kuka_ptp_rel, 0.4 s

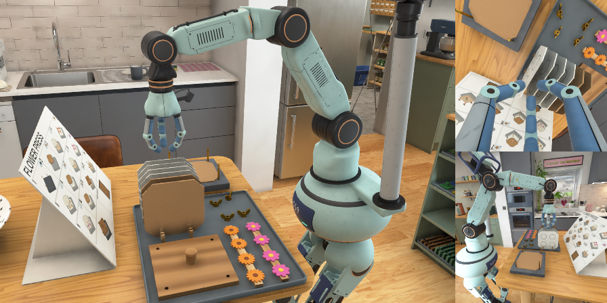R joints -7 22 74 -1 77 -82, 534 62 1148, -1 -1 -100, 2 100 -1, 24, tips 0 -20 147, 17 10 147, -17 10 146. Torso joints 287. Base. Camera 654 996 1545, -28 -87 -40, -96 29 2

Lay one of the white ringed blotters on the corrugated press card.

PTP_REL {A1 0.33, A2 0.23, A3 1.61, A4 0.51, A5 -1.95, A6 -1.27}
